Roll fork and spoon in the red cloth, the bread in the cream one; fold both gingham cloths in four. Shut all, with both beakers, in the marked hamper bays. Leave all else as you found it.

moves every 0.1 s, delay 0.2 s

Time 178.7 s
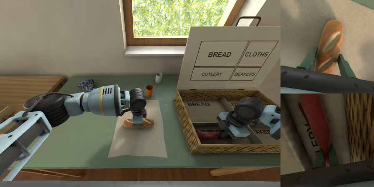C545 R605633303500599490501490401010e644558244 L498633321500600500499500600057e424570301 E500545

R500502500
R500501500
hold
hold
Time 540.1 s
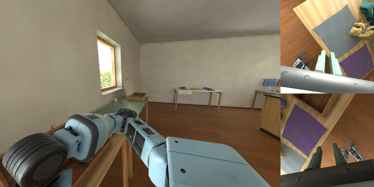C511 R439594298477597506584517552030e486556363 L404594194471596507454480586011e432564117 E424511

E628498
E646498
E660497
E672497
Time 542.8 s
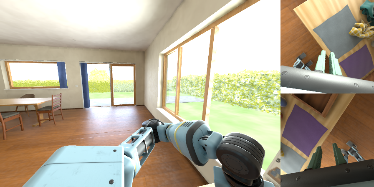C509 R585595197524597504445517418030e569557119 L574595307529596506578480440011e517564366 E580509

B500500530
B500500536
B500500542
B500500548
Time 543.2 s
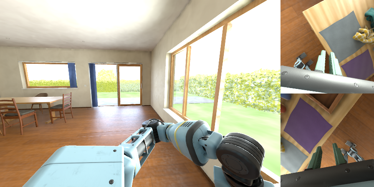C509 R585595197524597504445517418030e567557118 L574595307529596506578480440011e519564365 E580509

B500500554
B500500559
B500500564
B500500569
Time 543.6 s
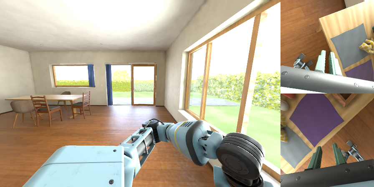C509 R585595197524597504445517418030e566557117 L574595307529596506578480440011e520564365 E580509

B500500572
B500500575
B500500578
B500500581
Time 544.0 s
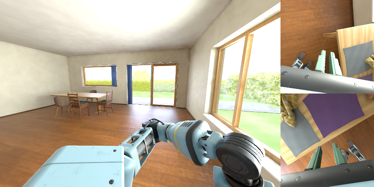C509 R585595197524597504445517418030e566557117 L574595307529596505578480440011e520564365 E580509

B500500583
B500500584
B500500585
B500500585
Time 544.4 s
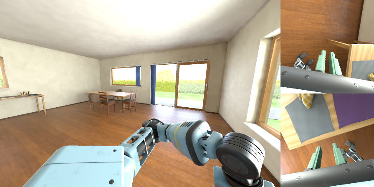C509 R585595197524597504445517418030e565557116 L574595307529596505578480440011e521564365 E580509

B500500585
B500500585
B500500583
B500500581
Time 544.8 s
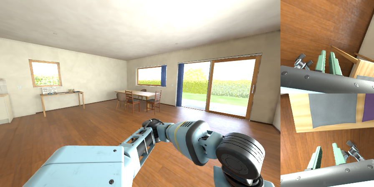C509 R585595197524597504445517418030e569557119 L574595307529596505578480440011e517564366 E580509

B500500579
B500500576
B500500572
B500500567
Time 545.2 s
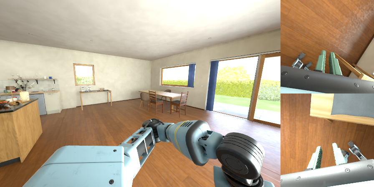C509 R585595197524597504445517418030e566557117 L574595307529596505578480440011e521564365 E580509

B500500563
B500500558
B500500553
B500500547
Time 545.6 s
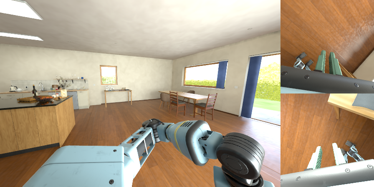C509 R585595197524597504445517418030e567557117 L574595307529596505578480440011e520564365 E580509

B500500541
B500500536
B500500529
B500500523
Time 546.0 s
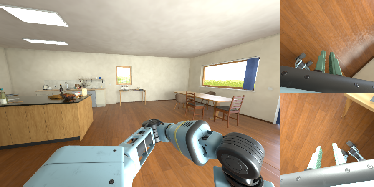C509 R585595197524597504445517418030e567557118 L574595307529596505578480440011e519564365 E580509

B500500516
B500500509
hold
hold
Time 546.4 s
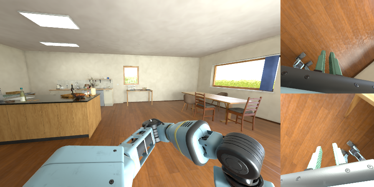C509 R585595197524597504445517418030e569557119 L574595307529596505578480440011e517564366 E580509

hold
E488506
E464518
E431534
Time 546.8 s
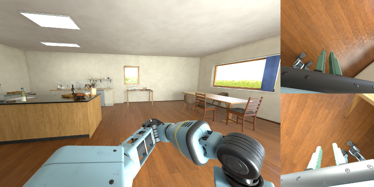C509 R585595198524597504445517418030e569557119 L574595307529596506578480440011e517564366 E579509

E398549
E372562
E357569
E354571
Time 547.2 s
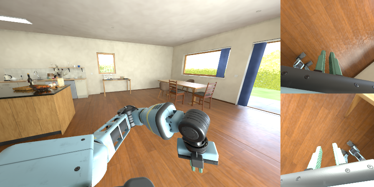C517 R591592224521597511472517405030e600554144 L548593325526596514592480466011e476562364 E562517

E364566
E385555
E417540
hold
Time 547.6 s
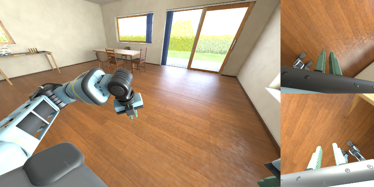C532 R583588272513597520525517405030e631550208 L493588336515596525596480518011e411557332 E531532

hold
hold
hold
hold
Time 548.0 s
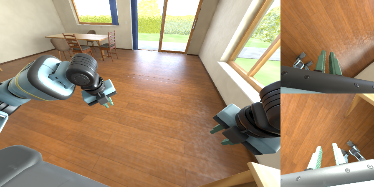C540 R568585294506597523551517416030e632547246 L464586331507596529587480545011e387555304 E515540

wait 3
B500500496
B500500490
B501499483
B501499476
B501499469
